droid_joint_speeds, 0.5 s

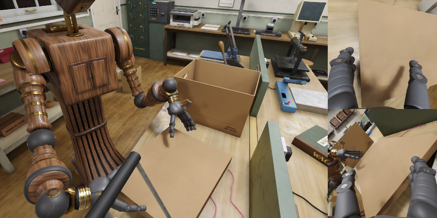R joints 46 13 57 79 -90 49, 728 -151 944, 20 92 -33, 77 -36 -53, 126, tips 0 -75 145, 23 74 147, 0 74 147, -23 74 147. L joints 17 6 118 17 -94 104, 614 213 902, 63 -20 -75, 0 -97 26, 126, tips 0 76 145, 23 -73 147, 0 -74 147, -23 -74 147. Torso joints 676. Camera 1058 -345 1506, -59 58 -56, 68 73 3

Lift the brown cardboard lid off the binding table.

[0.27, -0.07, -0.63, -0.08, 0.08, -0.36, 0.00, 0.000, 0.000, 0.000, 0.000, 0.000, 0.000, 0.000, 0.000, 0.000, 0.000, 0.000, 0.000, -0.11, -0.01, -0.06, -0.02, 0.17, -0.05, 0.00, 0.000, 0.000, 0.000, 0.000, 0.000, 0.000, 0.000, 0.000, 0.000, 0.000, 0.000, 0.000, 0.000]
